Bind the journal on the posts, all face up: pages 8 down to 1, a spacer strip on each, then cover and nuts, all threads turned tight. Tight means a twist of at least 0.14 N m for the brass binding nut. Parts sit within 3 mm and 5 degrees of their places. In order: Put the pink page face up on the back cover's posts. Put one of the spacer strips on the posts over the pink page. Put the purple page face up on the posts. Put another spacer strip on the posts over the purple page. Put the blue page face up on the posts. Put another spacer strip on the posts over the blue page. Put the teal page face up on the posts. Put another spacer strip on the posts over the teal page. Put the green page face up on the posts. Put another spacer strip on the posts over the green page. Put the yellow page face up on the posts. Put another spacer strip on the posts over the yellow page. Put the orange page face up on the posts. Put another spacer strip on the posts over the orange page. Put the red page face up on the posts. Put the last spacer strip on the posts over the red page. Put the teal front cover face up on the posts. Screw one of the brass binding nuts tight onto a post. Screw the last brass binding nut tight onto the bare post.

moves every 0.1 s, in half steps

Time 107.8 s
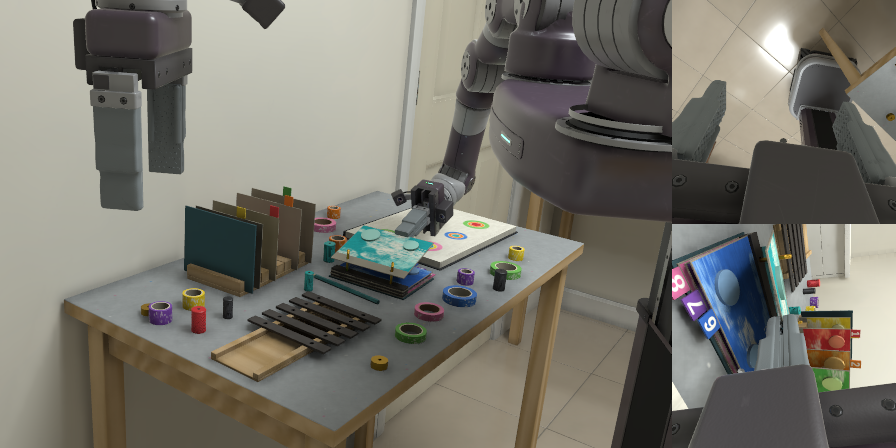C519 R538614565447530420483405476001e572536579 L466544387501600500510500600094e519445401

R502508499
R502510499
R502510499
R501508497
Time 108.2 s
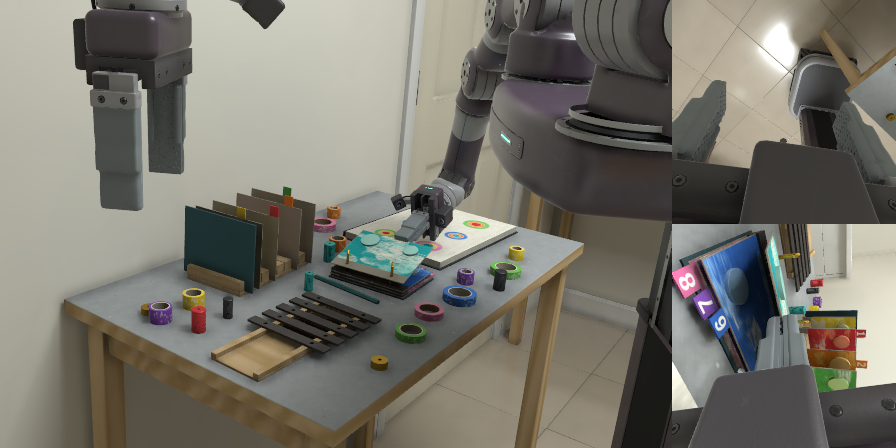C519 R539616565447530420483405476001e572539578 L466544387501600500510500600094e519445401

R501508497
R501508497
R502504499500498500540
R502500499500498500540
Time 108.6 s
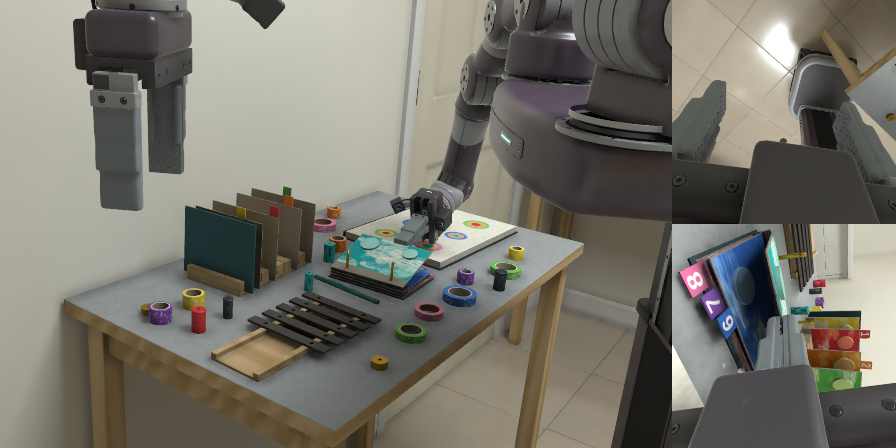C519 R538618565448530420483405475015e572542577 L466544387501600500510500600094e519445401

R501500497500500500540
R501498497501502502512
hold
R504498498500500500500
hold
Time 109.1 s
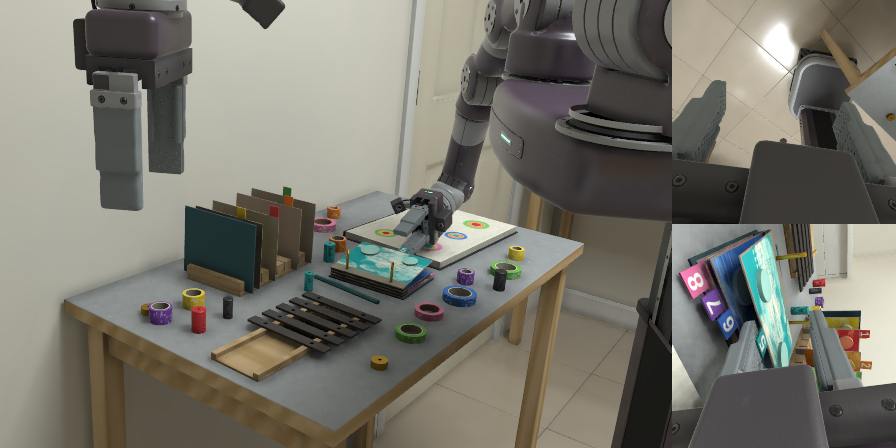C519 R539618565448530420483405476043e572542577 L466544387501600500510500600094e519445401

hold
hold
R506492508
R514486520
R519478526
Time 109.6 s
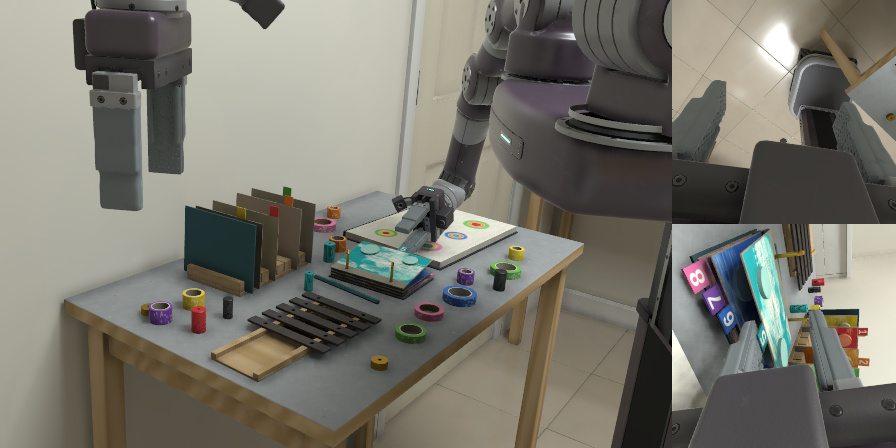C519 R540617567448530420483405476043e573542577 L466544387501600500510500600094e519445401

R520468528
R507458525494506496500
R491452518489514492480
R468446506482526484500
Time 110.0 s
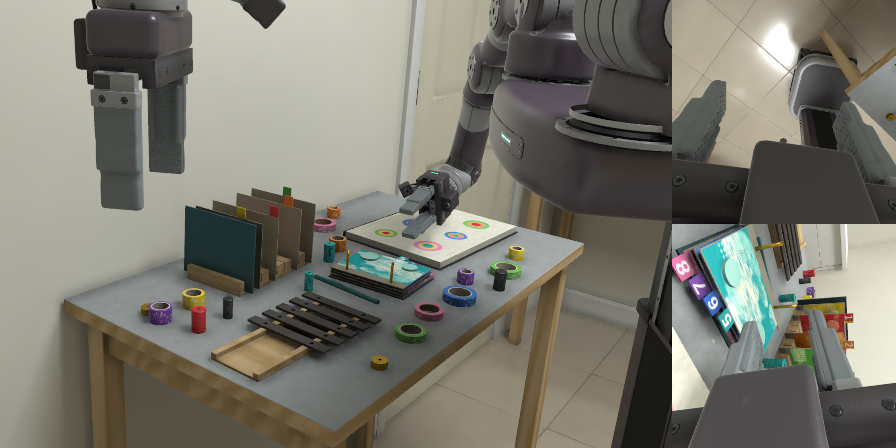C519 R541610572445529421480404479042e575535580 L466544387501600500510500600094e519445401

R446444499473534480500
R434444491467540476500
R429446485462542471500
R431454479461542470500
